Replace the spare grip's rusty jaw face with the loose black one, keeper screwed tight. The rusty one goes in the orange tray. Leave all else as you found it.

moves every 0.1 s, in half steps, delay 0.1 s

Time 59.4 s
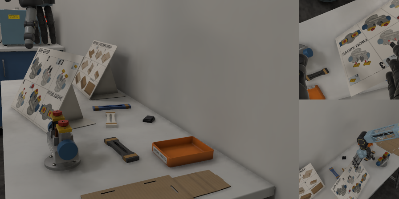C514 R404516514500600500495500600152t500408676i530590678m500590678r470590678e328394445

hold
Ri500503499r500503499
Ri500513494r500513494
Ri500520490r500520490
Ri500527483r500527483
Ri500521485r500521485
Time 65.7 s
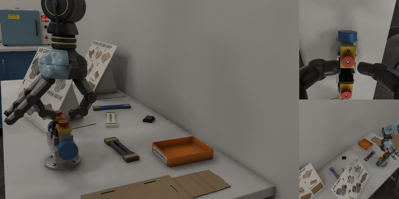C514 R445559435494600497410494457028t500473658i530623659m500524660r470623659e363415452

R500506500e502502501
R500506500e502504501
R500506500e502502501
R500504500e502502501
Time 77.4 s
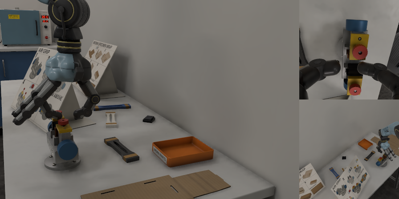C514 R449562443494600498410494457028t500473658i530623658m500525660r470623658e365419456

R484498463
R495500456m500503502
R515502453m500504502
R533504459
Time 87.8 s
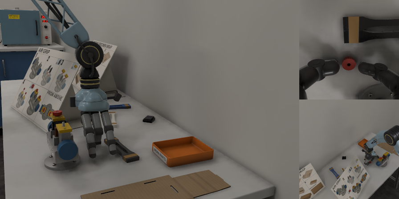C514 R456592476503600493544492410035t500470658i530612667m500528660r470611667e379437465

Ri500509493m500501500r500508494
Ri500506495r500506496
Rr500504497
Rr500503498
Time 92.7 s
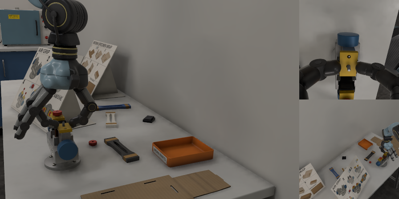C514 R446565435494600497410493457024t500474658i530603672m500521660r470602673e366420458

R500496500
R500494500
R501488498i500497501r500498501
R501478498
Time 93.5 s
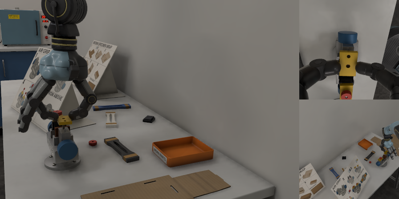C514 R446557434494600497410493457024t500474658i530596676m500521660r470595676e362416457

R487470527499492502500
R470478552499488502500
R457486579499484502500
R448492599498482503500
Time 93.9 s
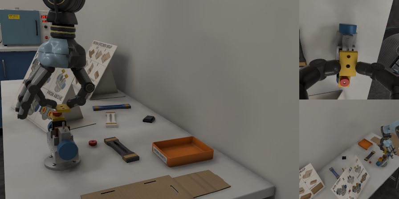C514 R441552443493600496414492450024t500474658i530596676m500521660r470595676e355412461

R444498606498480503500
R441506609498480503500
R442520607498478503500
R447542601497476505500
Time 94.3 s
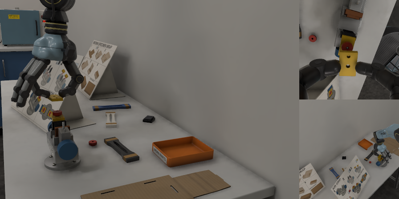C514 R429552465492599493422490438024t500474658i530596676m500521660r470595676e346409470

R458570582497476505500
R471596555498478503500
R484612528499478502500
R493618512501480503500
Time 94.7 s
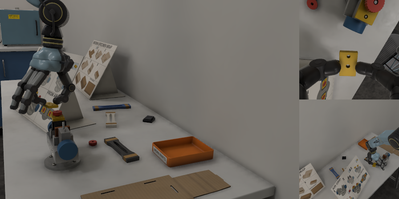C514 R421569481491599489435486426024t500474658i530596676m500521660r470595677e352417480

R499608502499484502500e558558519
R499584497500488500500
R498558499500492500500
R498536499
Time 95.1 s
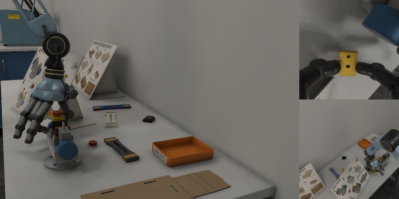C514 R421590481491599487444484419024t500474658i530596676m500521660r470595677e362428484

R502520501
R501506498
hold
hold
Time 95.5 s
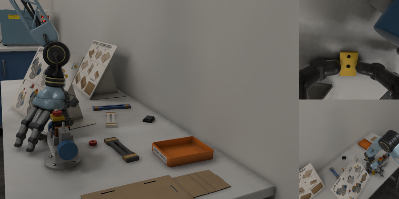C514 R421593481491599487445484418024t500474658i530596676m500521660r470595677e363429484

Rt500505498i500499500m500491496
Rt500502499m500497498
R500502500500500500500t500499500i500501500m500501500
Ri500501500
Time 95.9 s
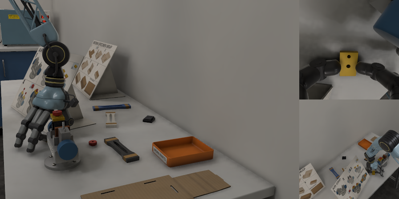C514 R421594482491599487445484418024t500474658i530595676m500522660r470595677e363429484

Rt500498500m500501500
Rt500498500m500501500
Rt500497500i500503498m500504500r500504498
Rt500494500i500516491m500507500r500516491
Rt500491501i500517490m500510500r500519489
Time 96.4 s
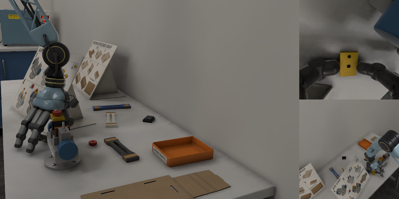C514 R421594481491599487445484418029t500471658i530598675m500524661r470597675e363430484

Ri500516490m500509500r500519488
Rt500495500i500514490r500514490
Rt500497501i500511491r500510492
Rt500498501i500507494r500506495
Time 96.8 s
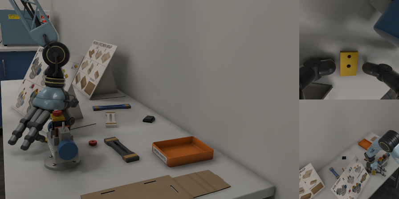C514 R421594482491599487445484418046t500464658i530619662m500534661r470619661e363429484

Rt500498500r500504497
R500498500
R500482500i500501499
R501462498500502500500r500501499
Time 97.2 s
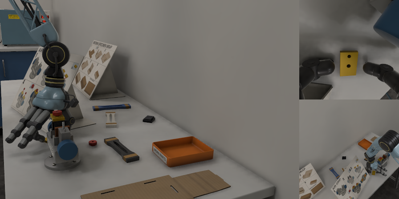C514 R421593482491599487445484418049t500462658i530624658m500535661r470624658e362429484

R499430497501510498500t500501500
R499404497501516498500
R501382494503520499500
R508378486504522498500
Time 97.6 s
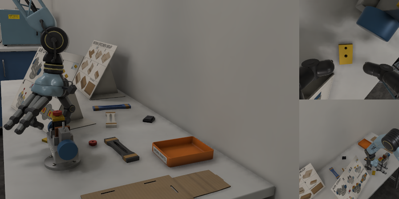C514 R421576481491599489438486423048t500463658i530624657m500535661r470623659e352417479

R524392458504526498500
R538412429504528498500
R551446405503526499500
R559472391501524498500e532500451
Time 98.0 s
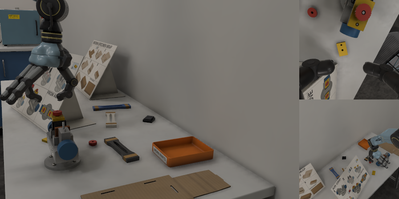C514 R427555471493600494424490436048t500463658i530624657m500535661r470623659e347409470

R562494386501524498500
R560502387502522497500
R550510404502518497500
R539516428502516497500
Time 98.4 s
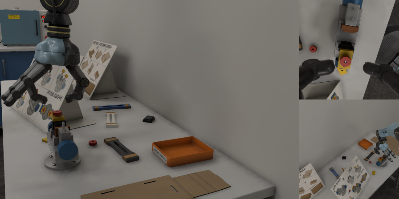C514 R439554447493600496414492450048t500463658i530624657m500535661r470623659e356413461

R523528460499512497500
R508540486499508497500
R500548500
R498550499
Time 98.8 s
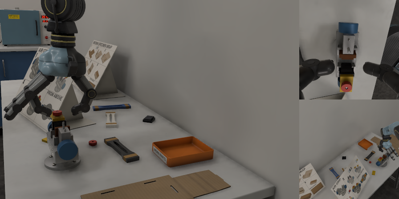C514 R443561440494600497410493457048t500463658i530624657m500535661r470623659e362417459

R500546500
R499540502
R500524500
hold
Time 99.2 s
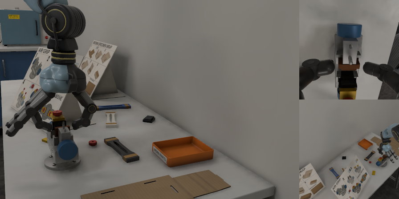C514 R443570440494600497410493457048t500463658i530624657m500535661r470623659e367421460

hold
hold
Rt500501500m500499499
R498500499t500505500m500495499
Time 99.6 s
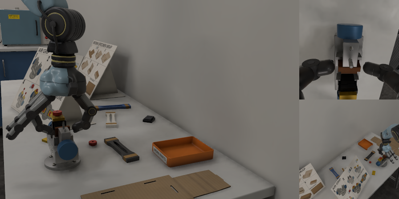C514 R443570440494600497410494457048t500463658i530624657m500534660r470623659e366421460

hold
Rm500495500
Rt500504500m500495500
Rt500506500m500495500
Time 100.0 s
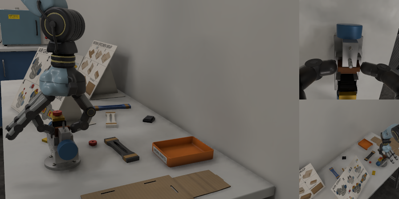C514 R443570439494600497410494457037t500468658i530624657m500529660r470623659e366421460

Rm500495500
Rt500501499m500498499r500501499
R500496500t500503498i500495504m500492497r500498501
R500490500t500507496i500493506m500487493r500495504
R500472500t500508496i500492506m500486493r500492506
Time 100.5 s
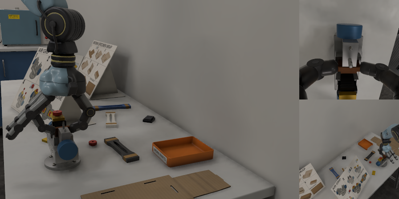C514 R443570440494600497410494457033t500470658i530622659m500527660r470620662e366421460

R498454499t500509496i500492506m500485494r500494505
R498438499i500492506m500486495r500496503
R500434500i500492505r500498501
R502436501i500492505
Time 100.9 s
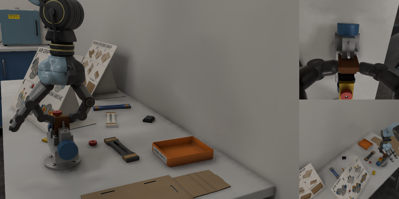C514 R443560439495600497410494457032t500470658i530612666m500526660r470610669e360415459

R502446501500498500500i500492505r500498501
R509466512500492500500i500492504r500496503
R517484530502484501500i500492504r500495503
R536496557499470502500i500493504r500497502
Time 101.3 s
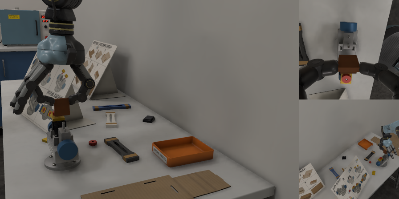C514 R444550441495600497412494453032t500470658i530602672m500526660r470607671e357413459

R551498580500458500500i500495503r500500499
R561498599500450500500i500496502r500499500
R567498605500448500500
R568500607500446500500i500498501r500495503
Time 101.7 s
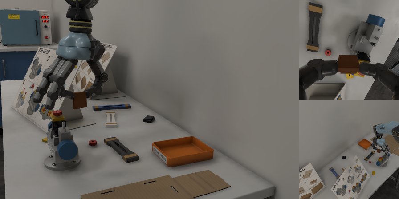C514 R456549459495600495432493427032t500470658i530596676m500526660r470604672e363420465

R568500607501446498500
R568498607503446499500
R569500606503446499500
R569504606501446498500
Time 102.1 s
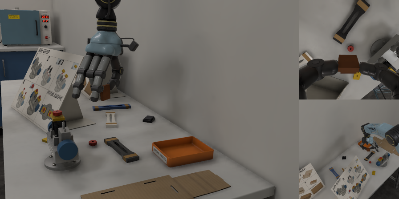C514 R471549482497600494466493406032t500470658i530594676m500526660r470599675e372431472

R567506605502444497500
R566514606504442498500
R565524601503440499500
R556544584501440498500
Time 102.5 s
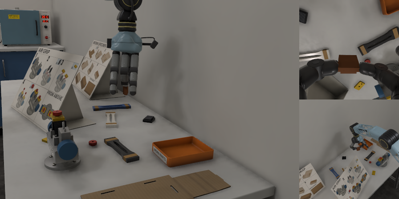C514 R485552505500600494508494401032t500470657i530594676m500526660r470599675e382449478

R541560565501442498500
R524578534503448499500
R509586512503458499500
R501574498504470498500
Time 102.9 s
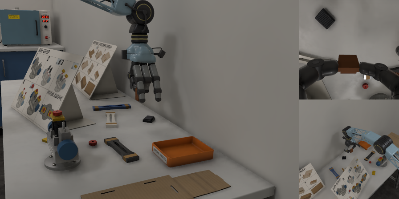C514 R493566517502600494548494412032t500470657i530594676m500526660r470599675e389465481

R497550498502482497500
R498526496501492498500
hold
hold
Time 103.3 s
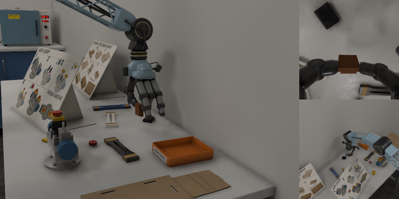C514 R493576517503600495558494419032t500470657i530594676m500526660r470599675e390466480

R501496498
B501500499
B506500490
B516500474
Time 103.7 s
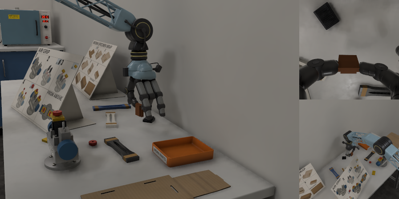C514 R493575517504600495558494418032t500470658i530594676m500526660r470599675e391466479

R504500493 B526499458
R505502491 B533498447
B536498443
B535498447
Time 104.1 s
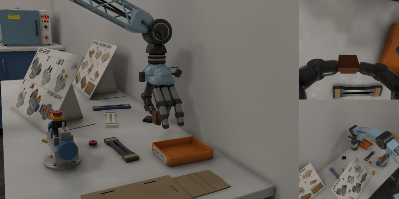C514 R515575485503600494546494411032t500470657i530594676m500526660r470599675e410466460

B529499456
B519499470
R497496505
R496496507
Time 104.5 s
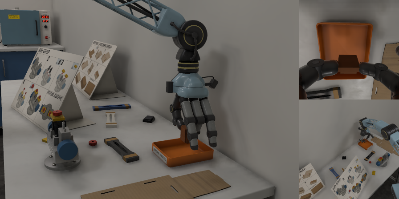C514 R530576456502600495536494407032t500470657i530594676m500526660r470599675e421466446

hold
hold
hold
hold
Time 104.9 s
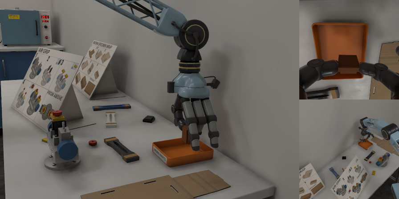C514 R530576457502600494536494407032t500470658i530594676m500526660r470599675e421466447

R500502500
R499518497
R499536497
R498544499
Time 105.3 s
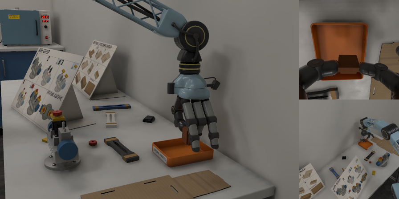C514 R530578457502600494536494407032t500470657i530594676m500526660r470599675e422468447

R500540500
R500530500
R500518500
hold
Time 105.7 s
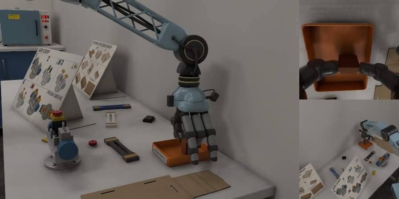C514 R530586457502600494536494407032t500470658i530594676m500526660r470599675e423472447

R498500499
hold
hold
R500502500t500504498m500492497
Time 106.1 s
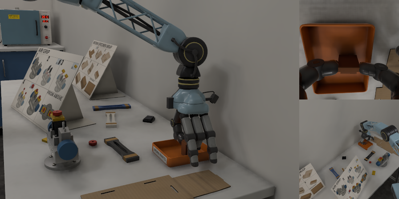C514 R529587457502600494536494407032t500470657i530594676m500526660r470599675e423472447

Rt500500499m500499500
Rt500499500m500501500
hold
Rt500499500m500501500
hold
Rt500495501m500504500
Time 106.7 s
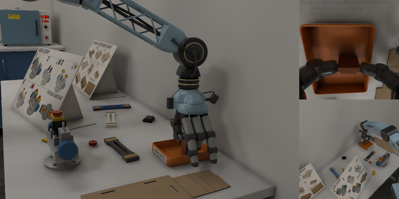C514 R530587457502600494536494407036t500469657i530594676m500528660r470599675e423472447

Rt500495500
Ri500504498m500504500r500503498
Rt500499500i500516492m500502500r500514491
Rt500501500i500520489r500519487
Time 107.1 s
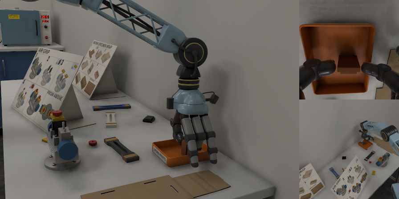C514 R530587457502600494536494407044t500464657i530597675m500532660r470601674e423472447

Ri500519488r500516489
Ri500514490r500512491
Ri500510492r500508494
R500488500i500506495r500505496
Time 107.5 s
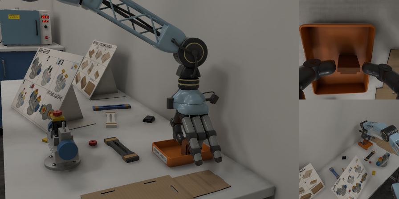C514 R530587457502600494536494407044t500465657i530620661m500533660r470621661e423472447

R500470500i500503497
R498452499i500502498r500501499
R498444499
R498448499499494502500i500504496
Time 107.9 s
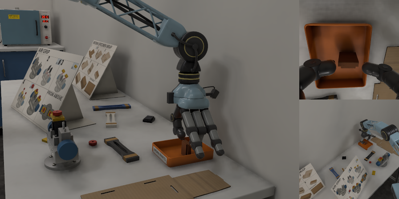C514 R529580457502600494536494407044t500465657i530622660m500533660r470624658e421467447

R498456499498484503500
R481468496497464505500r500502498
R451482493496442507500
R428490494493424508500
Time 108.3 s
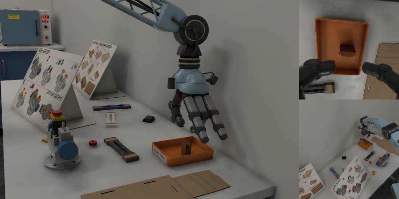C514 R527572457501600493554494416044t500465657i530622659m500533660r470623659e418459446

R416494498491412508500
R420496515488404509500
R435498537486400508500
R454500561485398506500r500503497
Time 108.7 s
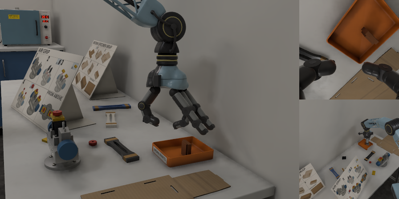C514 R510571458503599487595493469044t500465657i530622659m500533660r470623659e410443446

R467502578485398503500
R479498589485400498500e480478523
R485500600487400495500
R492500603488398493500
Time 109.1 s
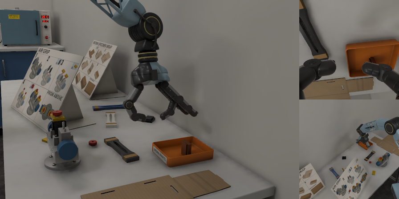C514 R504571475515597482590494544044t500465657i530622659m500533660r470622659e405438451

R494500607490398490500
R495500610493398489500
R494500607493398487500
R497500602499402486500
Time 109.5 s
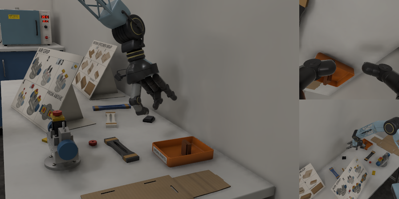C514 R503571499533594493533495594044t500465657i530622659m500533660r470622659e403436453

R499502596503408486500
R502504586504414489500
R502508574506422490500
R503508564508428491500
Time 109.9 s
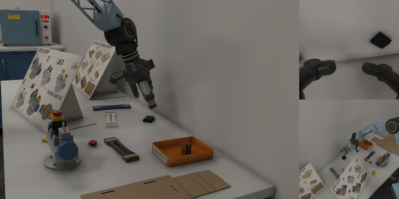C514 R502571520538591518465496594044t500465657i530622659m500533660r470622659e409441443

R502508557507434492500
R505512549508440493500e556590412
R504516541509442496500e555604414
R505518535511444497500e549610426
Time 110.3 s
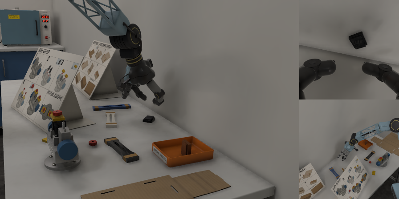C514 R502574533529588537425497566044t500465657i530622659m500533660r470622659e420458427

R505522528511450497500e542612439
R505530516510456499500
R504524505507472499500
R502512501504488500500
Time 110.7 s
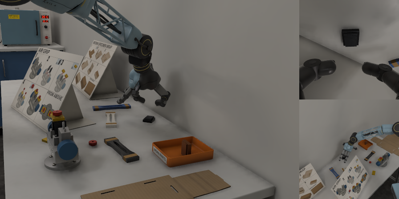C514 R503578539515585550407496535044t500465657i530622659m500533660r470622659e427479418

hold
hold
hold
hold
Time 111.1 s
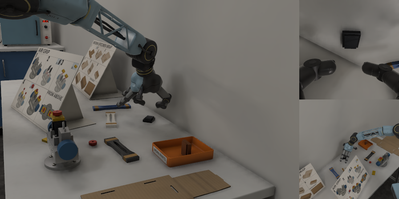C514 R503579539514585551406496533044t500465657i530622659m500533660r470622659e427480417

R495520497
R491540495500498500500
R491554495500496500500
R493552496500496500500
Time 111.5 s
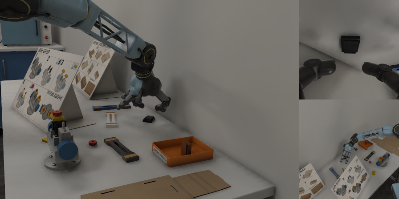C514 R502585538513585552405495532044t500465657i530622659m500533660r470622659e428484417

R494542499
R498526499
R500514500i500502498
Ri500503497
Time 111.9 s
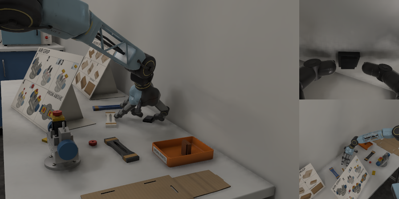C514 R501592538512585552405494531044t500465657i530625657m500533660r470622659e429488417

Ri500501499
hold
Rt500502501i500499501m500499500r500502498
Rt500506501m500495500
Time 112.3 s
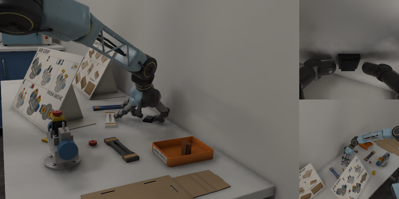C514 R501592538511585552405493531043t500466658i530626656m500533660r470622659e429489417

R497504501t500506500
Rt500505500m500495500r500503497
Rt500504500m500495500
Rt500498500m500495500
